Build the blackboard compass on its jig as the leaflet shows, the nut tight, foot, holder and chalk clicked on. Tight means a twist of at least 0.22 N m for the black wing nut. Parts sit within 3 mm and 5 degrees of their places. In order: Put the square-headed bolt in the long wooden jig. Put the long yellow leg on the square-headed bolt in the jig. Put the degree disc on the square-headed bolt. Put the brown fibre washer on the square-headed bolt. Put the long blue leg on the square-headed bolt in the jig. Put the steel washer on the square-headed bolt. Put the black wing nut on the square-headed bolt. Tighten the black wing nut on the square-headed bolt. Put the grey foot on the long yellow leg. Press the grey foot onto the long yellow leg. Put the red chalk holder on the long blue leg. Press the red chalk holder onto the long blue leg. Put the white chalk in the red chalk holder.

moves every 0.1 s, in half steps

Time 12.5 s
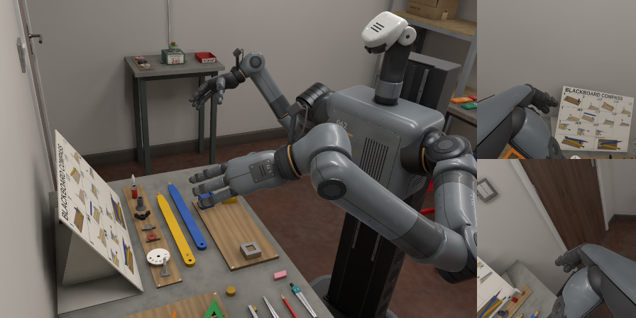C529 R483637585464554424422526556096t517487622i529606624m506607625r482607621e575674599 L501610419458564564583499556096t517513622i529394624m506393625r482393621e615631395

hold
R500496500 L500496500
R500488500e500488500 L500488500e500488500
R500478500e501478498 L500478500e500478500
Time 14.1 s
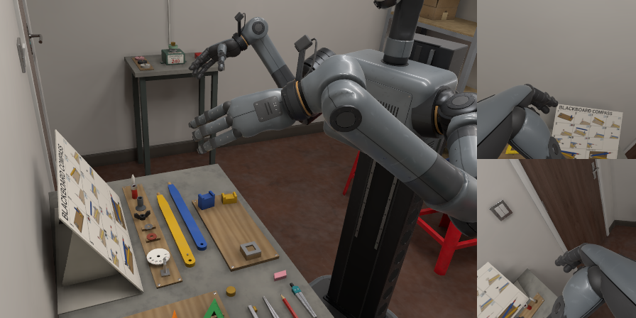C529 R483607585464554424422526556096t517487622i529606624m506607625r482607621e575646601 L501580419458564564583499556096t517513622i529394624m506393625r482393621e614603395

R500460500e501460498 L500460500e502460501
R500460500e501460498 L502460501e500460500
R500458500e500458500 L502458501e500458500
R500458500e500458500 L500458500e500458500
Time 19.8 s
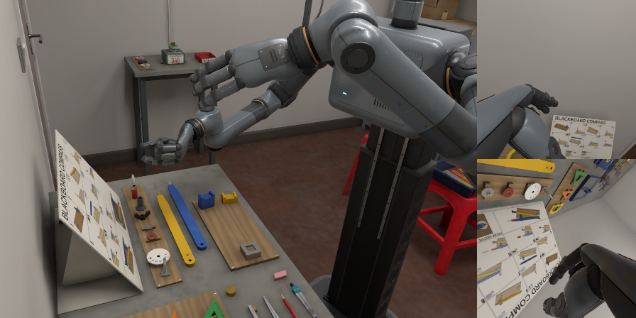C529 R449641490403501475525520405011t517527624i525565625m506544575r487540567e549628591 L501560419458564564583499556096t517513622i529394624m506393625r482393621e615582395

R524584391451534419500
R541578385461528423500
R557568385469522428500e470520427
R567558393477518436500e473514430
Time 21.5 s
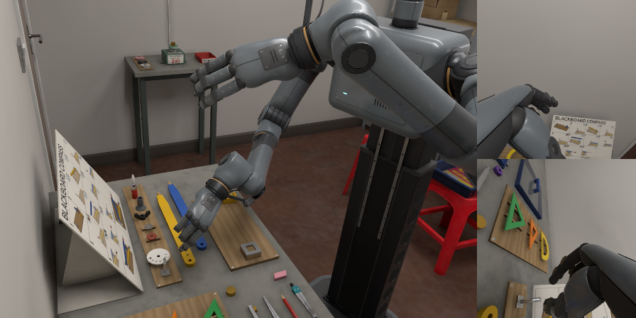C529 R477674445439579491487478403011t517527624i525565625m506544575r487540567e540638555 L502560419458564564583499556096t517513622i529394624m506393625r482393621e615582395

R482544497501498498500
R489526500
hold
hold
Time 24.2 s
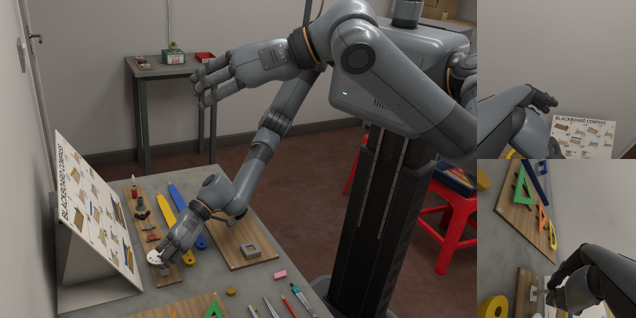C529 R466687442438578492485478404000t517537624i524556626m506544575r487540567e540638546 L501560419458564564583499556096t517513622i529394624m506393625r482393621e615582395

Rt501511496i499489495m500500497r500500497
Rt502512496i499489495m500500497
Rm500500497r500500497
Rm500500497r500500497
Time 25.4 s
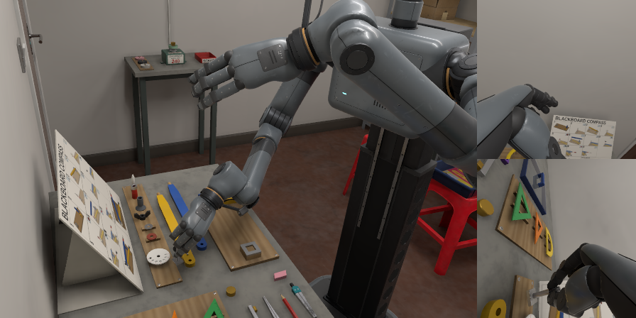C529 R477680446438578490488478403000t516538623i524554625m506544565r487542557e543639555 L501560419458564565583499556096t517513622i529394624m506393625r482393621e615582395

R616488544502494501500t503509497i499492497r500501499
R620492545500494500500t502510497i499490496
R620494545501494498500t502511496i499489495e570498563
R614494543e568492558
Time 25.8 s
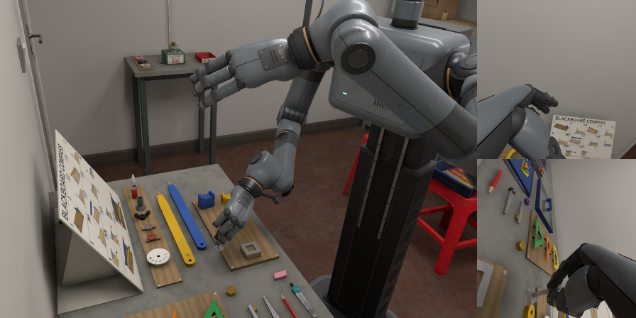C529 R503677455439578488492478403000t516540623i524552624m506545564r486543556e558640569 L501560419458564565583499556096t517513622i529394624m506393625r482393621e615582395

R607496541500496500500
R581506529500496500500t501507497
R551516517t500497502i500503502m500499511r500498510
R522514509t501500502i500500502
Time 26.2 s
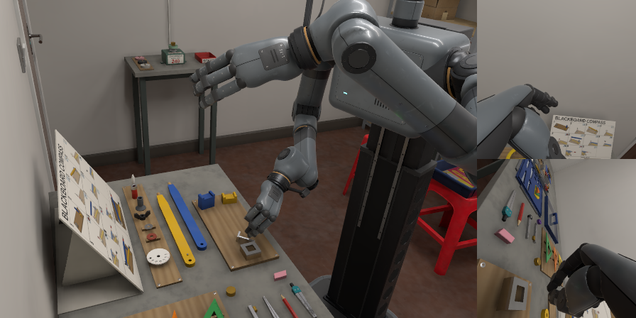C529 R520678462439578486494479403000t516541622i524551623m506545564r486542557e570638578 L502560419458564564583499556096t517513622i529394624m506393625r482393621e615582395

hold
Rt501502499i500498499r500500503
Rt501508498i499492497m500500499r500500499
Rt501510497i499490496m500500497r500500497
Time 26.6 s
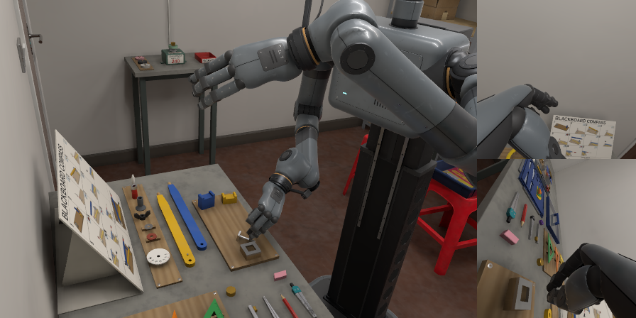C529 R521679462439578487494479402000t516540623i524551625m506544574r487540566e571638578 L501560419458564564583499556096t517513622i529394624m506393625r482393621e615582395

Rt501505499i500495499
R502502505500508500500t501502499i500498499r500500499
R505508515499520502500t501495500i500505500m500500501r500500502
R508514524501532503500t501490500i501511500m500500503r500500503e567500483
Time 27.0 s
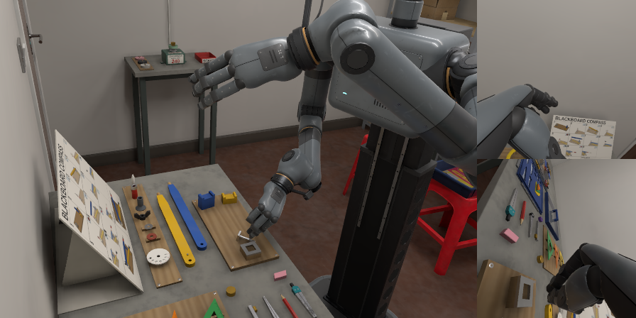C529 R521680464438578491488479403000t516539624i524550625m506544572r487541564e576638577 L501560419458564564583499556096t517513622i529394624m506393625r482393621e615582395

R510516530501542503500t501490500i502515501e547500484
R510518530500544504500t500493500i501509499e514502486
R508518529500542504500t500497500e503504486
R506514524499536502500e499504485
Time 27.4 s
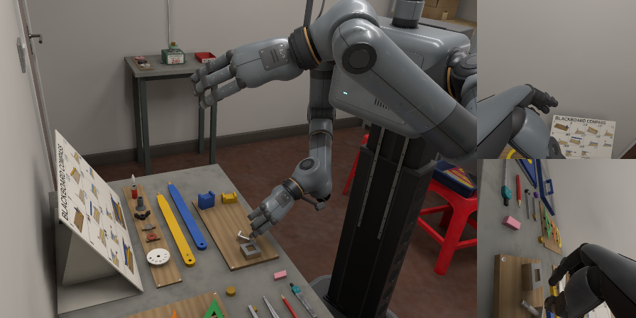C529 R524684471436576511459478412007t517530624i525562625m506544575r487541566e582638574 L502560419458564564583499556096t517513622i529394624m506393625r482393621e615582395

R506512517499526502500e492506488
R505506510501516503500e489504494
R500502504e495502496
hold
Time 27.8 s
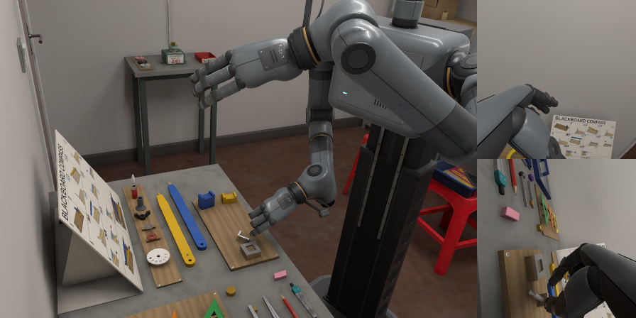C529 R524685474437575519448477418007t517530624i525562625m506544575r487541566e580639572 L501560419458564564583499556096t517513622i529394624m506393625r482393621e615582395

hold
hold
R491510501499500497500
R483522504
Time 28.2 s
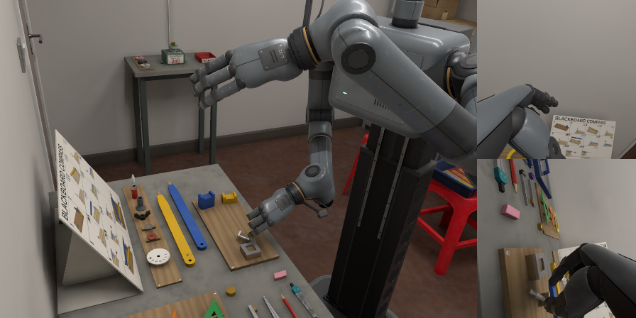C529 R523687474438576519447477418007t517530624i525562625m506544575r487541566e580639572 L502560419458564564583499556096t517513622i529394624m506393625r482393621e615582395

R478528507
R476528506
R479524505
R483520504
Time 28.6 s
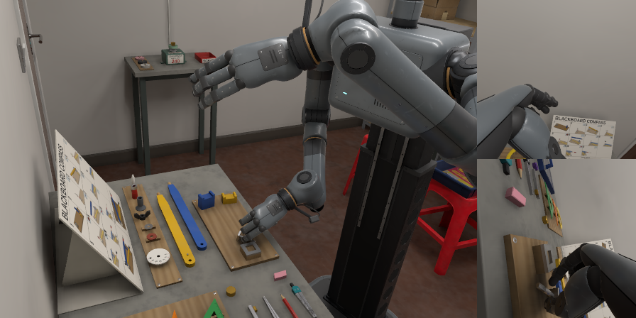C529 R518692475438576519447477418007t517530624i525562625m506544575r487541566e577640572 L501560419458564564583499556096t517513622i529394624m506393625r482393621e615582395

R492512503
R497504503
hold
hold
hold
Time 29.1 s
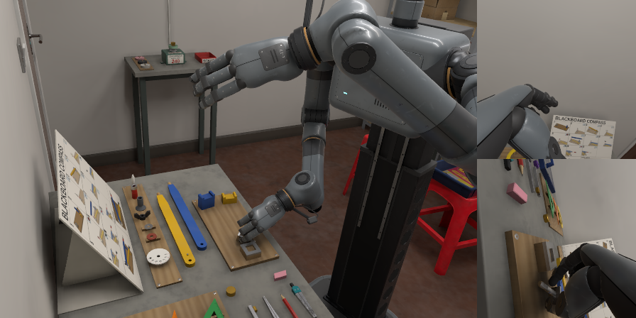C529 R518693476438576519447477418006t516531623i525562625m506544575r487541566e576640572 L502560419458564564583499556096t517513622i529394624m506393625r482393621e615582395

R500502500t502499500
Rt502498500
hold
Rt502498501
hold
Rt503498501
hold
Rt502502500i500498500
R501502503t501505500i500496500
R503502503i500496500
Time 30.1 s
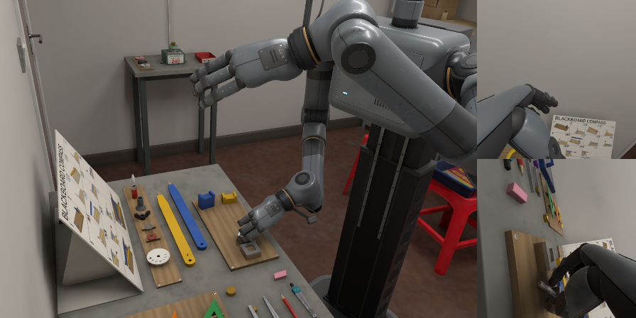C529 R518693476438576519447478418004t516532624i525561625m506544575r487541566e576640572 L501560419458564564583499556096t517513622i529394624m506393625r482393621e615582395

Rt501505500i500495500
Rt501505500i500495500
Ri499495500
Rt500501500i500498500
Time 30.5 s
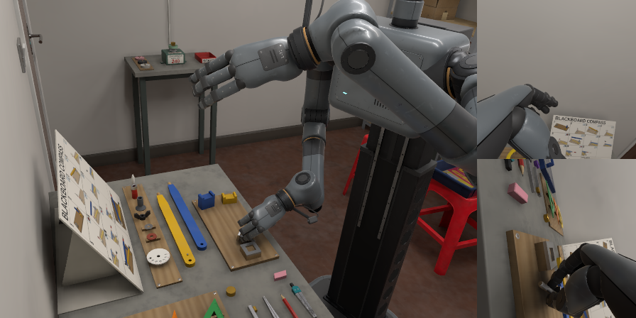C529 R518693476438576519447478418000t516536624i524556625m506544575r487541566e576640572 L501560419458564564583499556096t517513622i529394624m506393625r482393621e615582395

Rt501505498i500494497m500500499r500500499
Rt501510496i499489495m500500497r500500497
Rt501506498i499494497
Rm500500497r500500497
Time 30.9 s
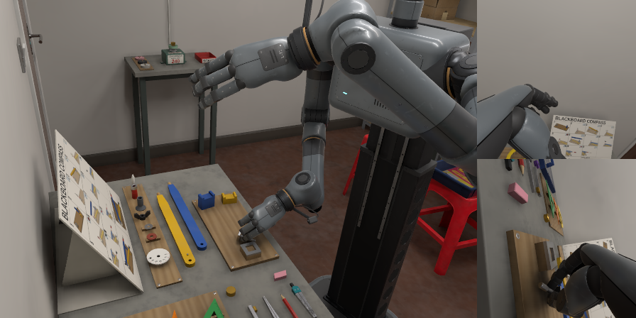C529 R518693476438576519447478418000t516537623i524555624m506544572r487541564e576640572 L501560419458564564583499556096t517513622i529394624m506393625r482393621e615582395

Rm500500497r500500497
Rm500500497
Rm500500497r500500497
hold
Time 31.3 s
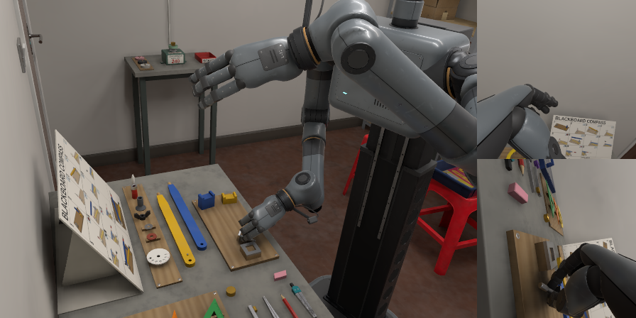C529 R518693476438576519447478418000t516537623i524555624m506544569r487541561e576640572 L501560419458564564583499556096t517513622i529394624m506393625r482393621e615582395

Rm500500497r500501498
hold
hold
R497478497
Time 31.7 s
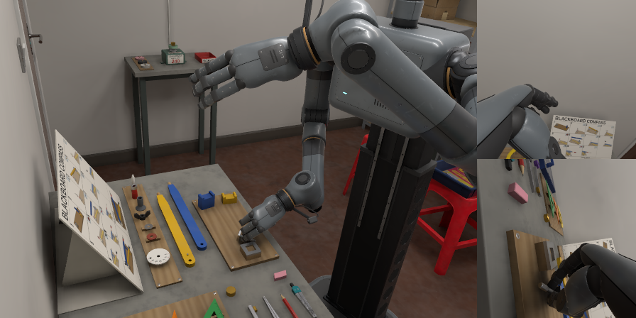C529 R518693476438576519447477418000t516537623i524555624m506544566r487542559e576640572 L501560419458564564583499556096t517513622i529394624m506393625r482393621e615582395

R492456486497502497500
R475454454488508487500e483512466
R457464422479512477500t502506498m500501499r500501499e440520439
R445472402475514471500e404516425
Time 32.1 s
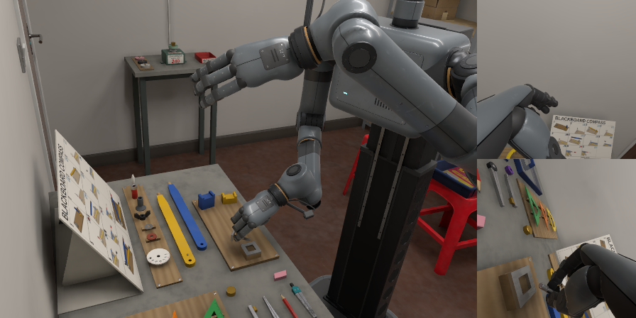C529 R511684464449585514439475425000t516537623i524555624m506545565r487542558e571642565 L502560419457564564583499556096t517513622i529394624m506393625r482393621e615582395

R440480398470516465500t502508498i499493498r500501498e396506424
R449484410464518459500t502509497i499492497m500500499e416496434
R463486428459520455500t502510497i499490496e445492453
R475486448458522454500t503511496i499488495m500500499e459492474
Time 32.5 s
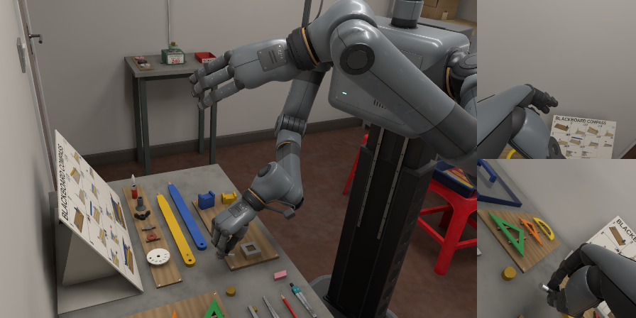C529 R502682444479598494422479441000t516538623i524555624m506545564r486543557e553642550 L501560419458564564583499556096t517513622i529394624m506393625r482393621e615582395

R484488464458524454500t503512496i499487495e481496488
R493494480458524454500e500500504
R502498494456524453500t503512496e506502524
R510500512458524454500
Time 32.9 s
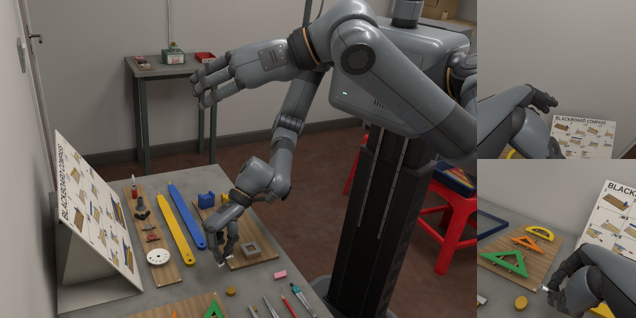C529 R502681440510592463408495462000t515538623i524554625m506545564r486543557e551642551 L501560419458564564583499556096t517513622i529394624m506393625r482393621e615582395

R522502527458522454500t503508498i499492497m500500499
R537506550457522456500t504505499i500496498e563502565
R550510570461522457500m500500501
R559512587466520461500i499494497
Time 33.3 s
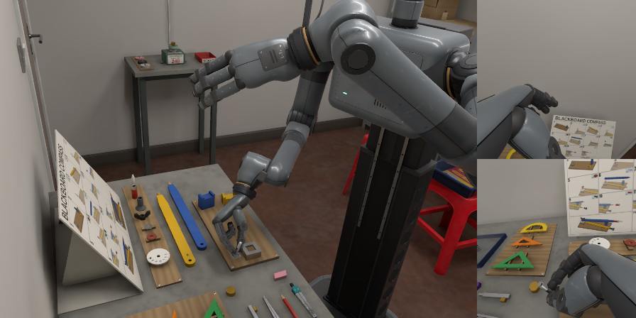C529 R512681451529570434404517476000t517538623i524555624m506545564r486543557e564642564 L501560419458564565583499556096t517513622i529394624m506393625r482393621e615582395

R560514589470516467500t502505498i500494498r500500501
R548522570477512476500t501506498
R530526544487508484500t501508498i499493498
R514518518t502506498i500494498m500500499r500500499
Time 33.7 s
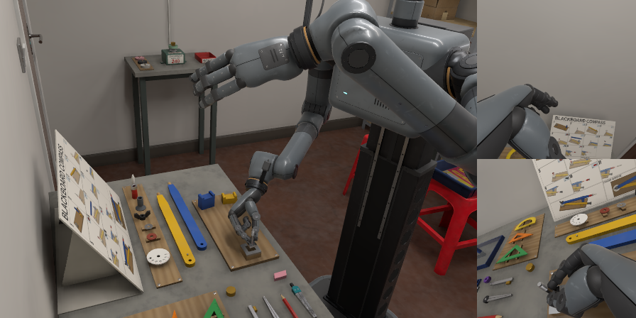C529 R521685464533554423406530481000t516538623i524555625m506545565r486543558e578637579 L502560419458564564583499556096t517513622i529394624m506393625r482393621e615582395

R503508503499500497500t502505499
R500502500m500499500r500499500
hold
Rm500500501r500500501
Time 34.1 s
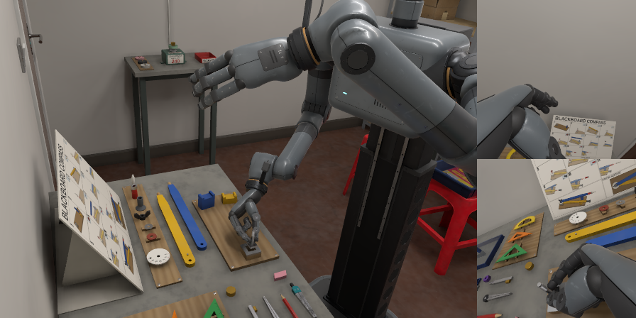C529 R521686464534554423407530480000t516537623i524555625m506544564r487542557e578637579 L501560419458564564583499556096t517513622i529394624m506393625r482393621e615582395

hold
hold
hold
R500500500505500498500
R498502499515502493500
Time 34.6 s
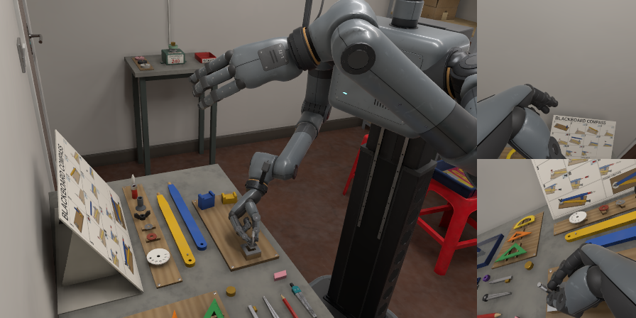C529 R521686464534555423407531481000t516537623i524555625m506545565r487543558e578637579 L501560419458564564583499556096t517513622i529394624m506393625r482393621e615582395

R496502499525504490500
R494502498528506489500t502507498
R496504499521504491500t502508497i499493497r500500499
R498506499510502495500t502506498i499494498e486504492
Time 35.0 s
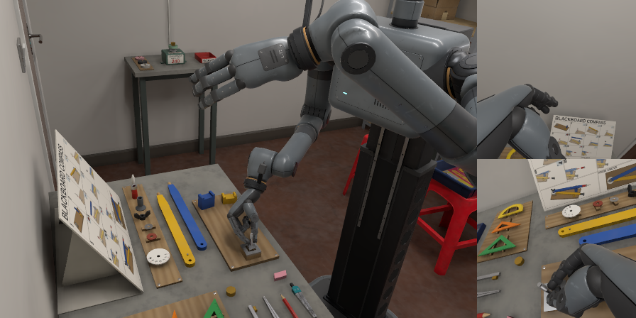C529 R520687464536565433409540490000t516538623i524555625m506545565r486543558e577639574 L501560419458564564583499556096t517513622i529394624m506393625r482393621e615582395

R498506499i500495498
R498504495
R498502493496500500500r500500501
R499502497490500503500t502505499
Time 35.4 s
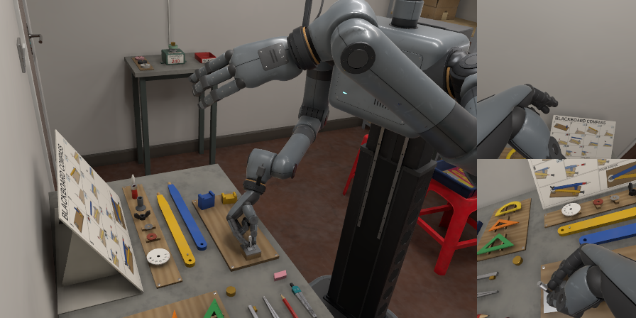C529 R520688463536565433409541491000t516538623i524555625m506545565r486542557e575639573 L501560419458564564583499556096t517513622i529394624m506393625r482393621e615582395

R501504503487500506500
R502506505485500507500
R502510507483500506500
R502510505480500507500
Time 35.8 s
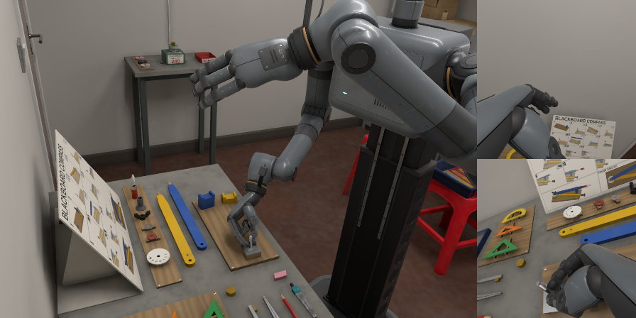C529 R520689464534560427408536487000t517537623i524555624m506545565r487543558e578638576 L501560419458564564583499556096t517513622i529394624m506393625r482393621e615582395

R502508505485500507500
R501506503492500503500t502507498
Rt502506498
hold
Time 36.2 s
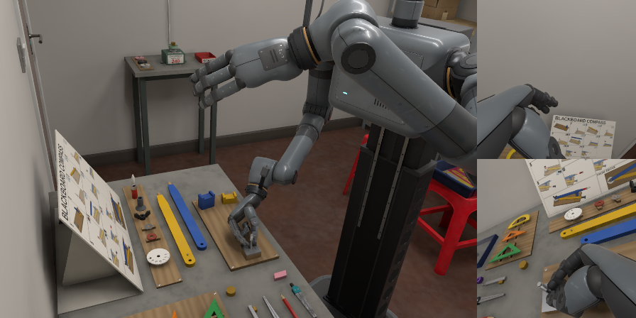C529 R520690465532554422406531484000t517537623i524555624m506545565r487543558e579637578 L501560419458564564583499556096t517513622i529394624m506393625r482393621e615582395

Rt501507498i499494498
Rt501504499i500497499
R500500500t500501500i500499500
R500498500t500499500i500501500
Rt500498500i500502500
R499494502t500498500i500503500
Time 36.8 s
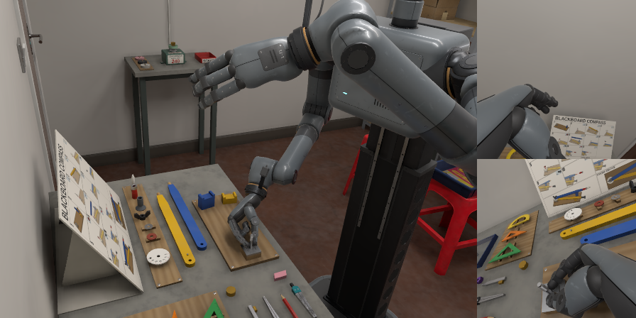C529 R520690465532554422407532484000t516536624i524556625m506545565r487543558e579637578 L501560419458564564583499556096t517513622i529394624m506393625r482393621e615582395

R498486506t500497500i500503500
R496480511t500497500i500503500m500500501r500500501
R495478513i500503500m500499505r500499504
R496480511m500499507r500499505
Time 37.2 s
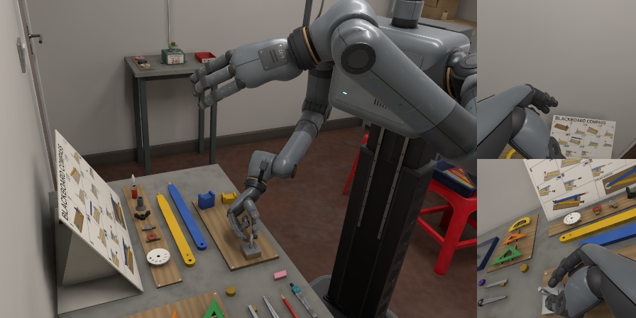C529 R519685467532554422406532484003t516532624i525560625m506544568r487542560e579636580 L501560419458564564583499556096t517513622i529394624m506393625r482393621e615582395

Rt501499500m500499507r500499505
Rm500500505r500499505
Ri500501500
hold
Rt500499500i500502501m500500501
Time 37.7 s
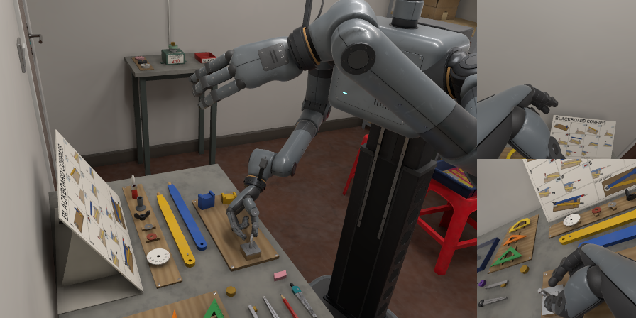C529 R519685467532554422406531484004t517532624i525561625m506544574r487541566e579636581 L501560419458564564583499556096t517513622i529394624m506393625r482393621e615582395

Rt499491502i501512503m500501510
Rt499476502i503527503m500511531
Rt500463500i503535500m500539546
Rt501465497i503532496m500554539
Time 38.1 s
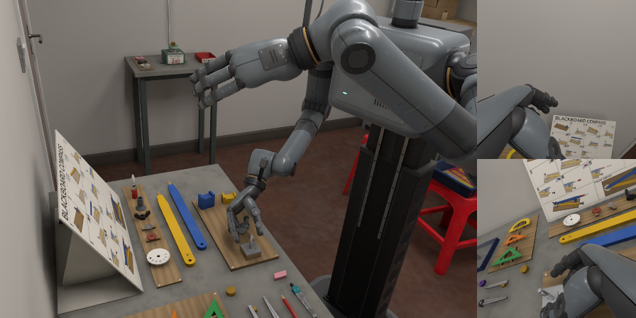C529 R519685467532554422406531484031t516517626i527581628m506548596r487541566e579636581 L501560419458564564583499556096t517513622i529394624m506393625r482393621e615582395

Rt501477496m500546518
Rm500530502
Rm500514499
hold
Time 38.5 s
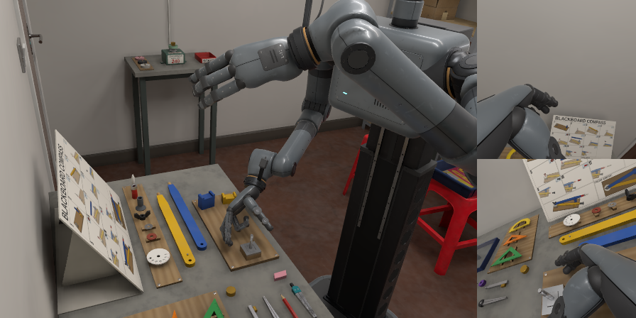C529 R519685467532554422406531484096t517487622i529606624m506605624r487541566e579636581 L501560419458564564583499556096t517513622i529394624m506393625r482393621e615582395

R490498503506498502500t500504501i499491501m500492500
R467494509517492511500t500510502i499486501m500488500
R440492516529486520500t500511501i499486500m500488500
R417492522541482526500t500513501i499488500m500488500
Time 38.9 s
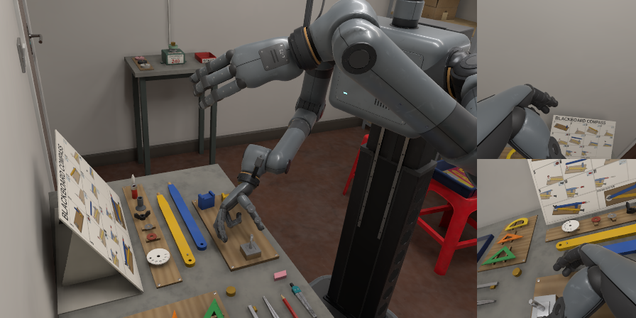C529 R514684469531562428405528483085t517494623i528594625m506597624r487541566e571636582 L502560419458564564583499556096t517513622i529394624m506393625r482393621e615582395

R405490524549480529500t500512500i499488500m500488500
R398488526552478533500t500512500i499487500m500488500
R398490526554476533500t500511500i499488500m500488500e386478484
R398492526554476533500t500511500i500495500m500489500e391472478
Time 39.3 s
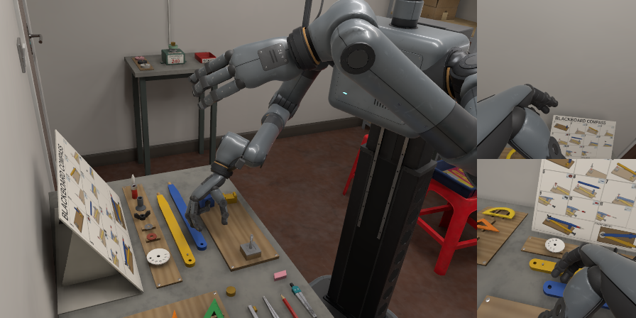C529 R490683476520592466404511473052t517510624i526577625m506580625r487541566e547634579 L501560419458564564583499556096t517513622i529394624m506393625r482393621e615582395

R401494524552478533500t500510500i500496500m500495500e407472473
R405500524550478532500t500499500i500499500m500499500
R426514519539482526500t500502500i500495500m500498500
R459534512522490515500t499500500i500499500m500498500
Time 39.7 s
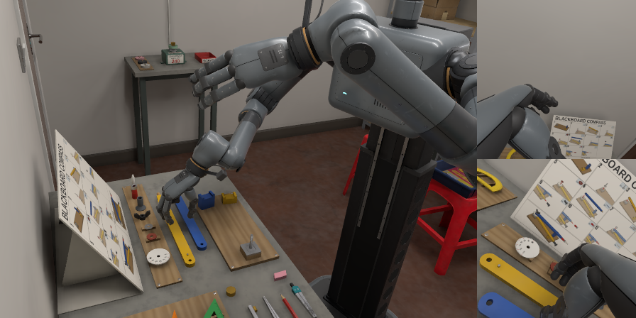C529 R469683482501600502408502461042t517516624i526573625m506575625r487541566e530628573 L501560419458564564583499556096t517513622i529394624m506393625r482393621e615582395

R487540506508496507500t500505500
R499522504t500505500i500499500m500498500
Rt500502500i500501500m500499500
Rt500501500i500501500
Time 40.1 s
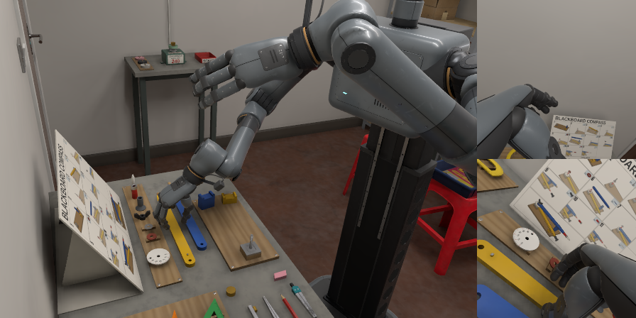C529 R467689483497600506409500459035t517520624i526572625m506572625r487541566e530629571 L501560419458564564583499556096t517513622i529394624m506393625r482393621e615582395

Ri500501500
hold
hold
R500514500500502500500
R500528500500504500500
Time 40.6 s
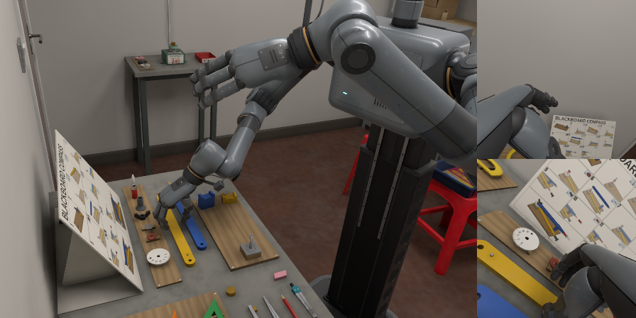C529 R467690483497600506408500460036t517520624i526573625m506572625r487541566e530629571 L501560419458564564583499556096t517513622i529394624m506393625r482393621e615582395

R500532500
R499526502
R499516502
hold
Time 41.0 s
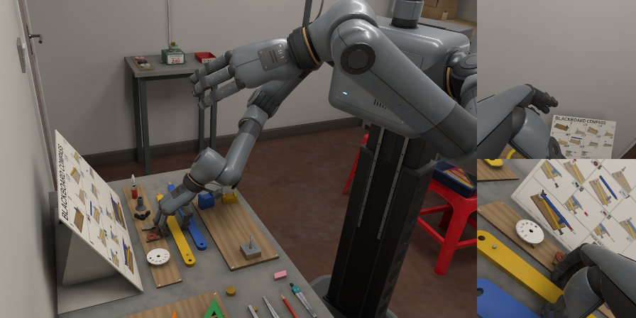C529 R467696484498600506408500461036t517520624i526573625m506572625r487541566e531630570 L501560419458564564583499556096t517513622i529394624m506393625r482393621e615582395

hold
Rt500504500i500497500m500497500
Rt500506500i500495500m500495500
Rt500506500m500495500
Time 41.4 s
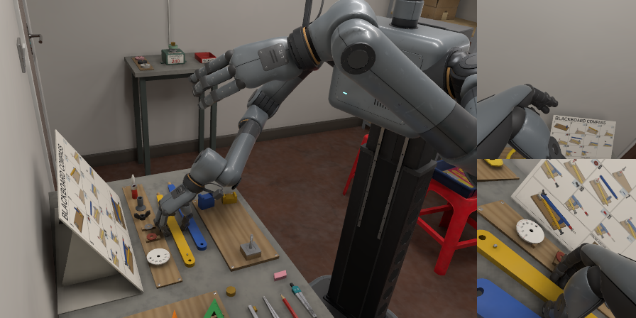C529 R467696484498600506408500461030t517523624i526571625m506570625r487541566e531630570 L501560419458564564583499556096t517513622i529394623m506393625r482393621e615582395

Rt500506500i500495500m500495500
Rt500500499i500495500m500499500
Ri500498500
Rt501511497i500496499m500495498r500500499
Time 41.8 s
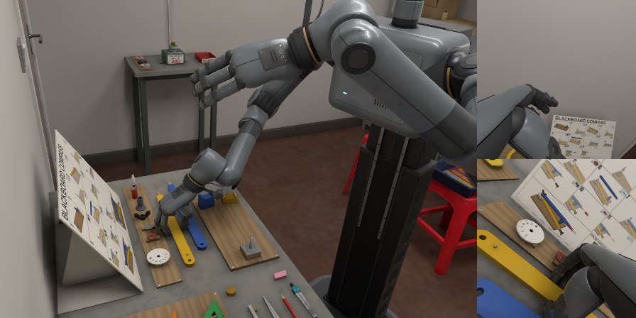C529 R467695484498600506408500461026t517524624i525566625m506567625r487541566e531630570 L501560419458564564583499556096t517513622i529394624m506393625r482393621e615582395

Rt502522494i499493497m500490496r500500497
Rt503529491i499489496m500487495
Rt502526491i499488496r500500497
Rt502525492r500500497
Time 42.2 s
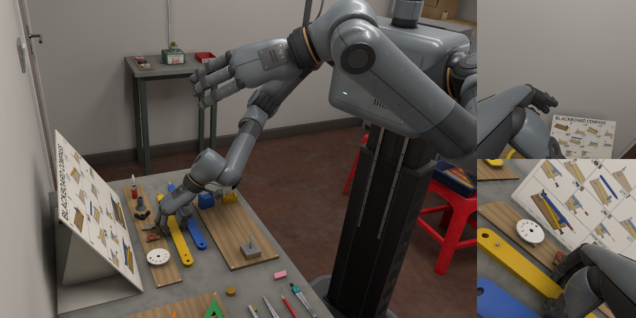C529 R467696484498600506408500461022t517528623i525567624m506567624r487541563e531630570 L501560419458564564583499556096t517513622i529394624m506393625r482393621e615582395

hold
Rr500500497
R500496500
R502478501r500501497
